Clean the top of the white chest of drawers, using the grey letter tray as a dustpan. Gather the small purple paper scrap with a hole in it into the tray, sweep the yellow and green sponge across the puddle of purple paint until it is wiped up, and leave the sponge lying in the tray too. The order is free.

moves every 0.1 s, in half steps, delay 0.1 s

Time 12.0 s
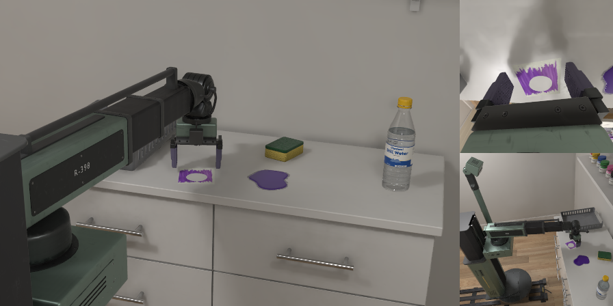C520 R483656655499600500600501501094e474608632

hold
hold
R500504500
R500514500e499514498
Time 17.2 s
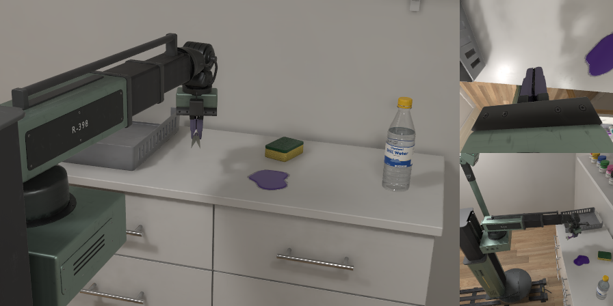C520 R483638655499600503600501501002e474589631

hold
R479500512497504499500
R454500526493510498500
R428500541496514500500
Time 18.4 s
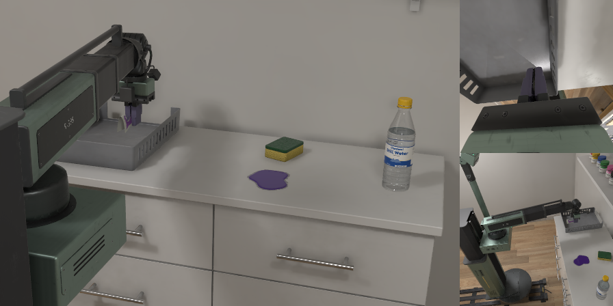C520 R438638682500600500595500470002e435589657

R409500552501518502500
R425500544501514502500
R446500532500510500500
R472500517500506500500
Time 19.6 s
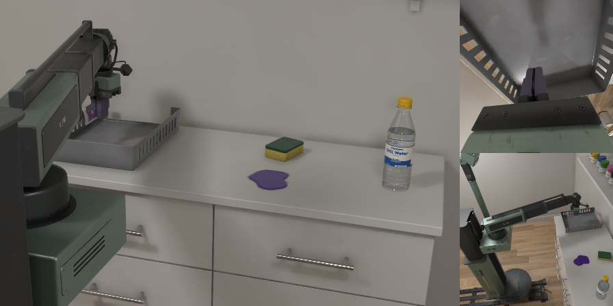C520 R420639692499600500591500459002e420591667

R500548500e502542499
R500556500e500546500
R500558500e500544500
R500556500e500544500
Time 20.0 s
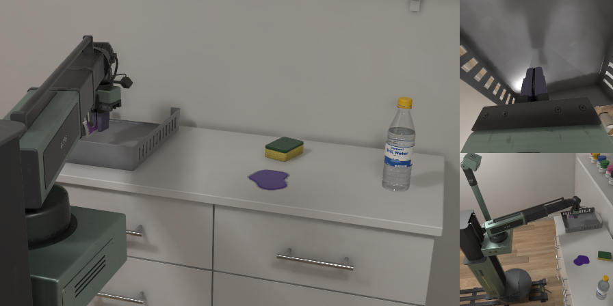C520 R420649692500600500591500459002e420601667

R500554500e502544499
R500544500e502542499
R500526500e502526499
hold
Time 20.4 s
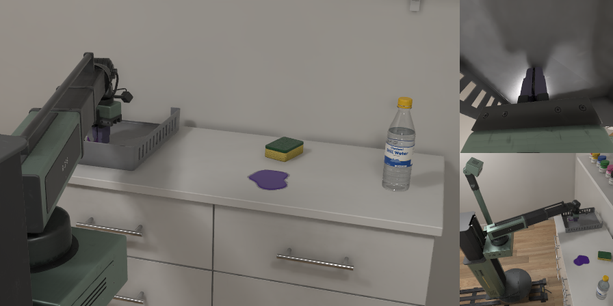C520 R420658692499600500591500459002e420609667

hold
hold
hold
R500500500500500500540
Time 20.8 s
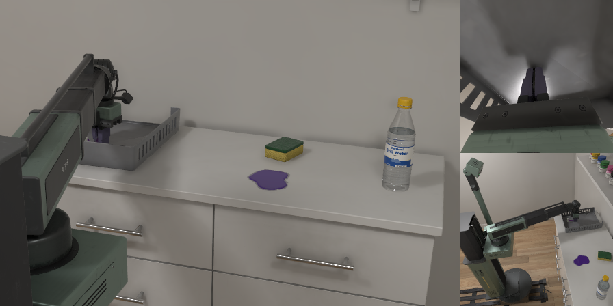C520 R420658692499600500591500459002e420609667

R500500500500500500540
R500500500500502500540
R500500500500502500540
R500500500500500500531
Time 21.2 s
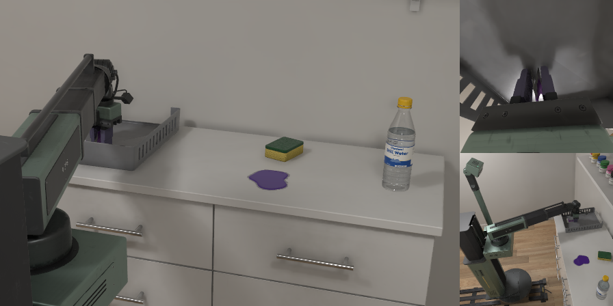C520 R420658692499600500591500458034e420609667

hold
hold
hold
hold
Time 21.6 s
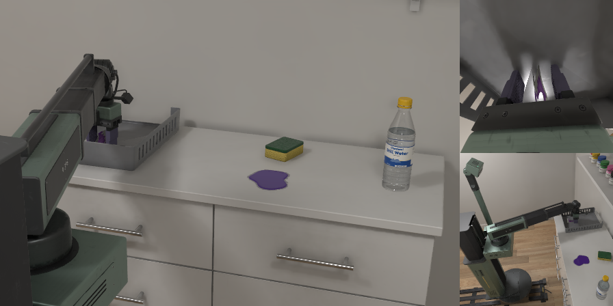C520 R420658692499600500591500459050e420609667

hold
R500496500
R500486500e500486500
R500470500e500470500
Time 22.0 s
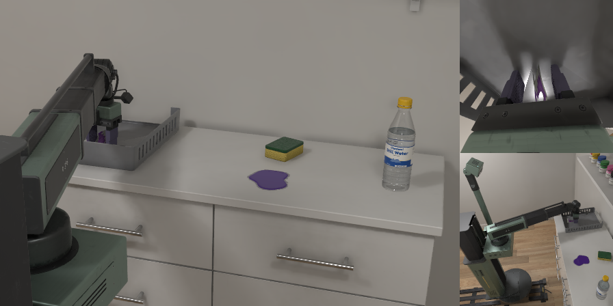C520 R420656692499600500591500459050e420608667

R500456500e500460500
R500446500e500456500
R500442500e500456500
R500442500e502456499
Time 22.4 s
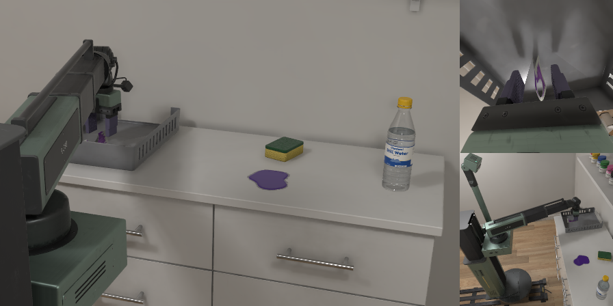C520 R420648692499600500591500459050e420601667

R500448500e502456499
R500462500e500462500
hold
hold
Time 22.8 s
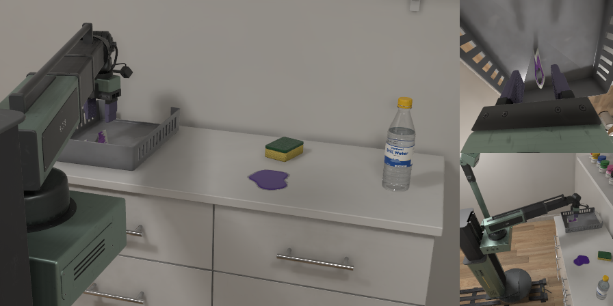C520 R420639692499600500591500459050e420590667

hold
hold
hold
R525500499500502500534
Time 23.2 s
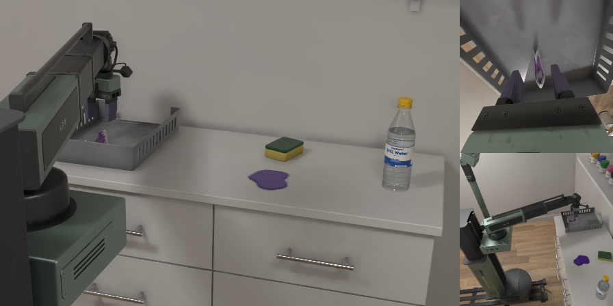C520 R420639692499600500591500459050e420591667

R552500497
R580500495500504500500
R597500495500504500500
R605500494500506500500
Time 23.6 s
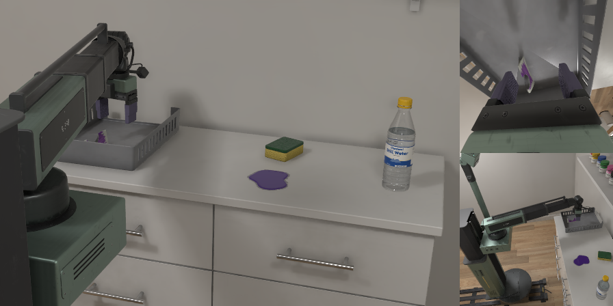C520 R437639691499600500590501456084e434591666

R605500494500506500500
R603500494500504500500
R603500495499504498500
R605500494499506498500
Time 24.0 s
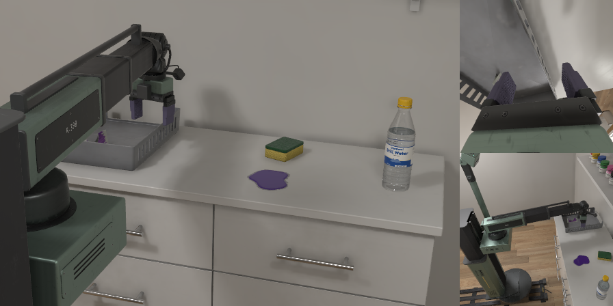C520 R459639690499600500588501453084e454591666

R606500496500506500500
R606500496500506500500
R603500495499506498500
R603500494499506498500
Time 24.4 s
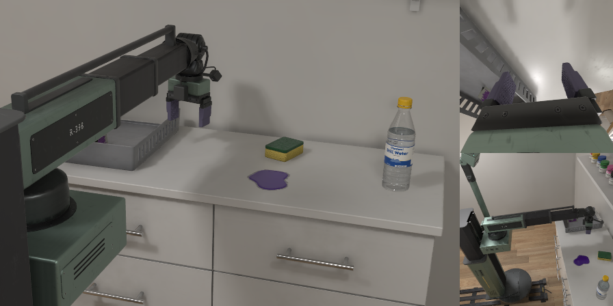C520 R483639689499600500586501449084e475591665

R605500494500506500500
R605500494
R605500494499504498500
R580500497499504498500
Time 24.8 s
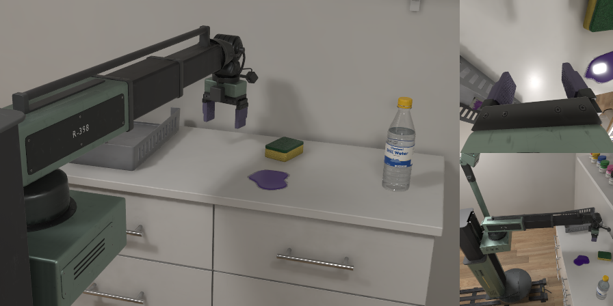C520 R503639687499600500584501446084e490591665

R536500499
hold
R499500498
hold
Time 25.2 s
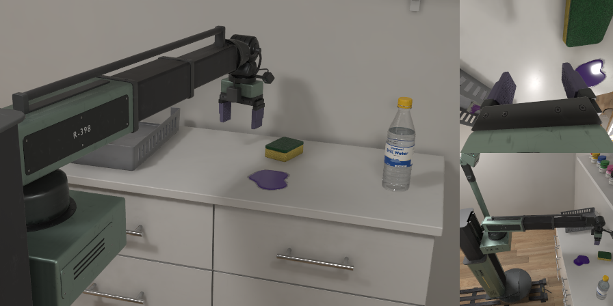C520 R511639687499600499584500445084e500591665

hold
R532500499502504499500
R568500497502506499500
R590500495502506499500
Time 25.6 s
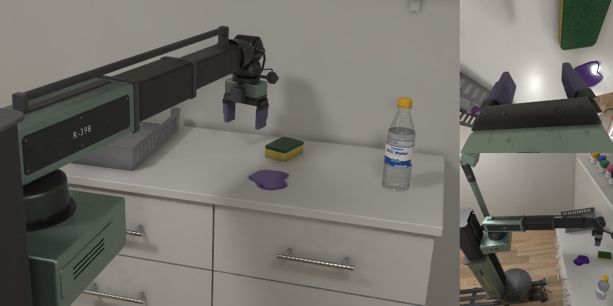C520 R516639687500600500582500443084e502591665

R597500495500506500500
R584500495
R563500497499502498500
R533500498
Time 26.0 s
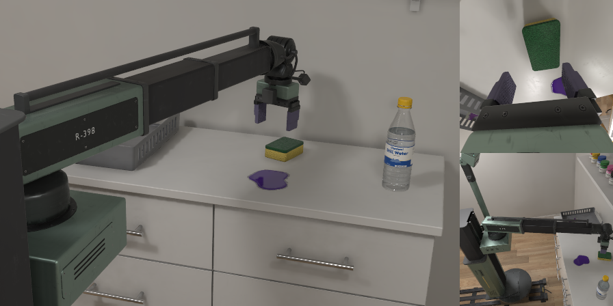C520 R536639686500600500580500441084e522591665

hold
hold
hold
hold
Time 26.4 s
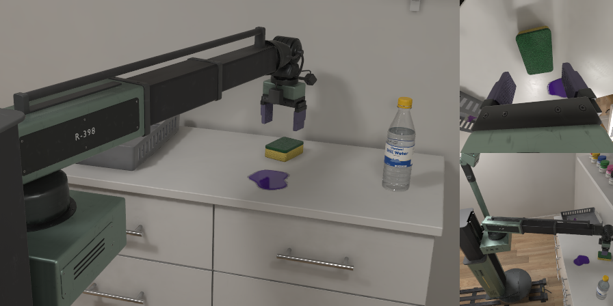C520 R537639685500600500580500441084e523591665

R500510500e500510500
R500526500e500526500
R500542500e500538500
R500552500e500544500
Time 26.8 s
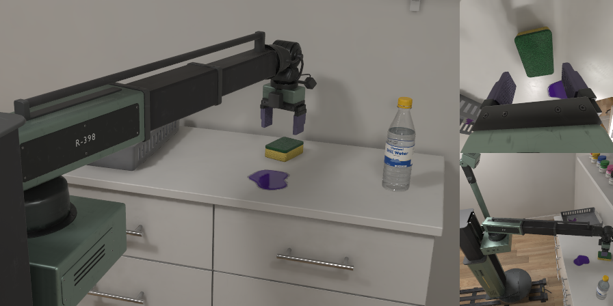C520 R537643685500600500580500441084e523593665

R500556500e500544500
R500556500e500544500
R500552500e500544500
R500538500e500538500
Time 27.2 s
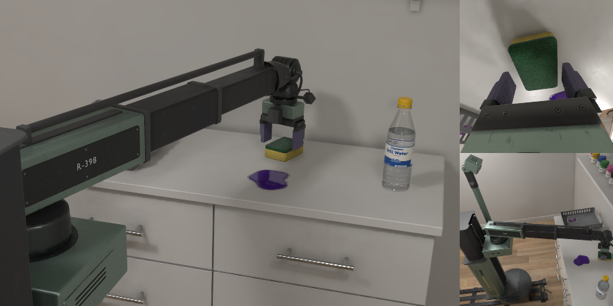C520 R537653685500600500580500441084e523603665

hold
hold
hold
hold
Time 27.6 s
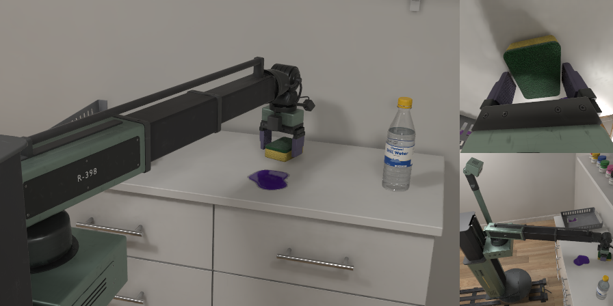C520 R537657685500600500580500441084e523608665

hold
R500500500500500500464
hold
hold
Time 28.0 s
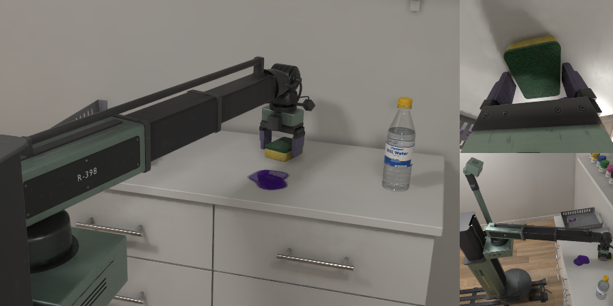C520 R537657685500600500580500441084e523608665

hold
hold
hold
hold
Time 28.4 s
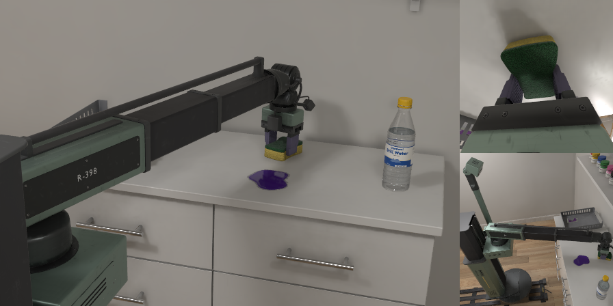C520 R537657685500600500580500441051e523608665

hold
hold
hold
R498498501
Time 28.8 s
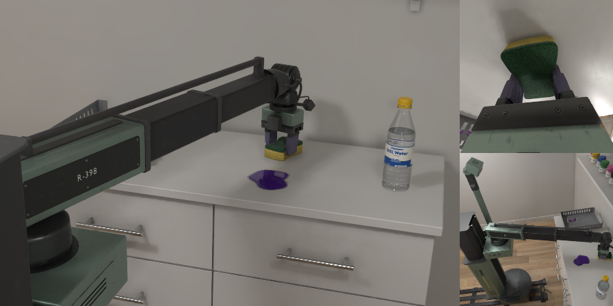C520 R537657685500600500580500441050e523608665

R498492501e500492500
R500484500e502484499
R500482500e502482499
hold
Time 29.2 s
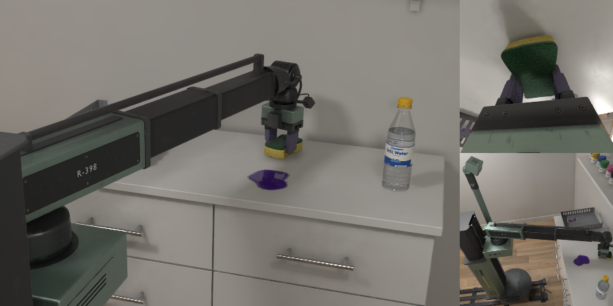C520 R537654685500600500580500441051e523606665

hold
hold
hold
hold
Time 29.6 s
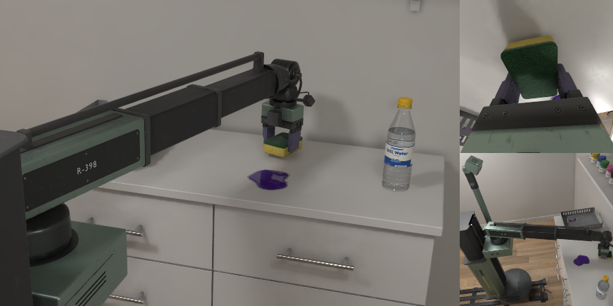C520 R537654686500600500580500441064e523605665

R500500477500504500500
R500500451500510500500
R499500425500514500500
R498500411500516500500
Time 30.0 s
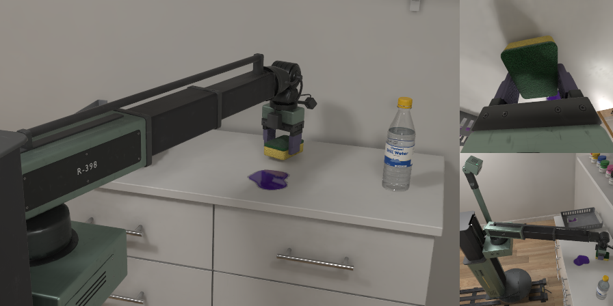C520 R537654676500600500576500436065e522605655

R497500405500516500500
R497500405500516500500
R499500404498516501500
R497500403498516501500
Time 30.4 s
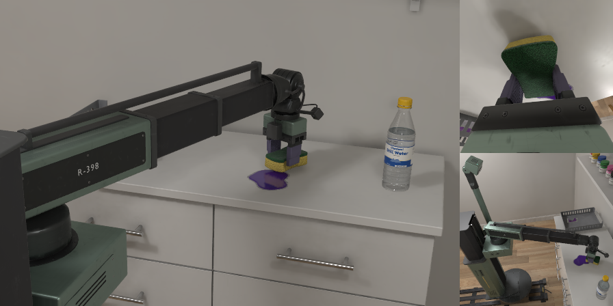C520 R536654655500600501568500427050e520605635

R497500405500516500500
R497500405500518500500
R497500405500518500500
R498500406498516501500
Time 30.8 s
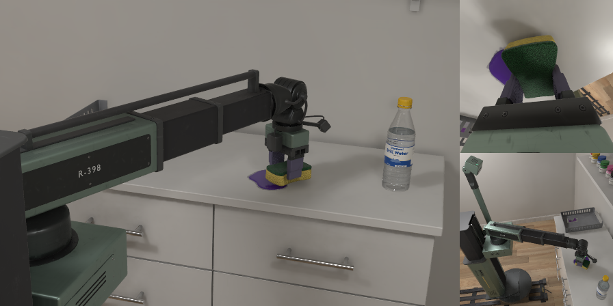C520 R536654633500600501557501418050e518605615

R498500422498512501500
R499500442500510500500
R499500470500506500500
hold
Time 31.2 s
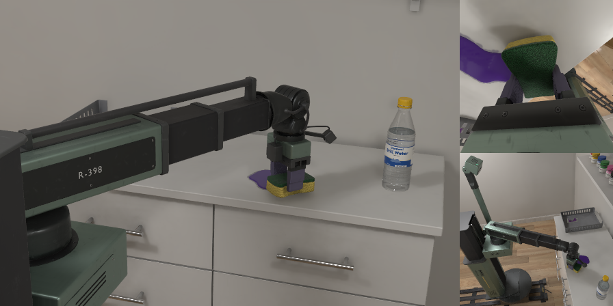C520 R535654620500600501551501414050e517605603

hold
hold
hold
R500504500
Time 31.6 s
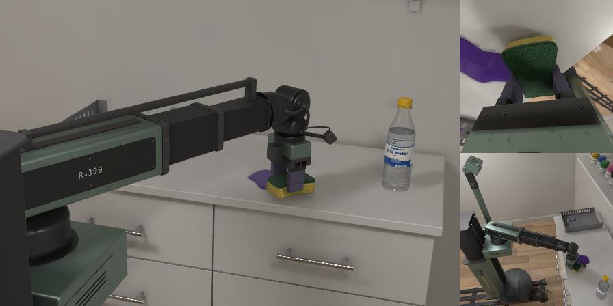C520 R535654621500600501551500414050e517605603

R500516500e500516500
R500526500e500526500
R500526500e500524500
hold
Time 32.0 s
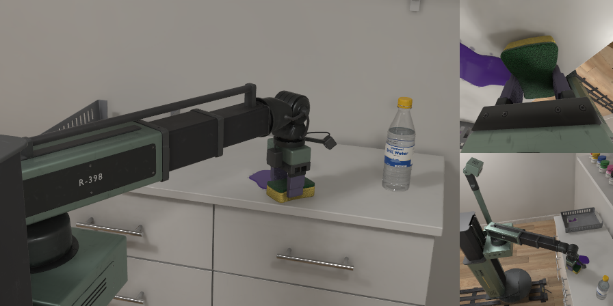C520 R535658620500600501551500414051e517608603

hold
hold
R499502503
R494502513
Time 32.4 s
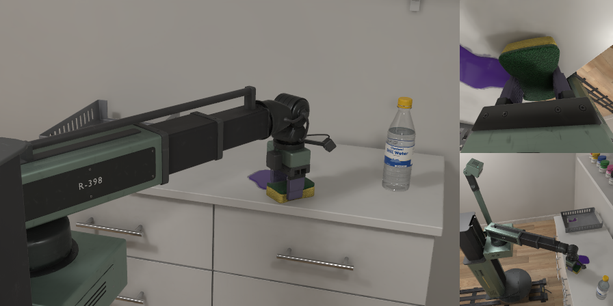C520 R535658621500600501551500414051e517610603

R488502524
R484502532
R483502532
R483502532
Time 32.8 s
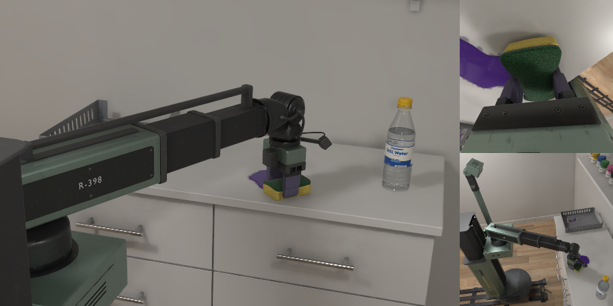C520 R533658625500600500551500414051e516610606

R484502530
R484502530
R483502532
R481502533
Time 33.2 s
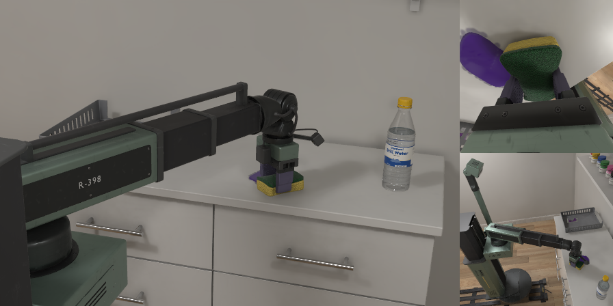C520 R529658631501600500551499414051e512610613

R483502532
R483500532
R483502532
R482502531
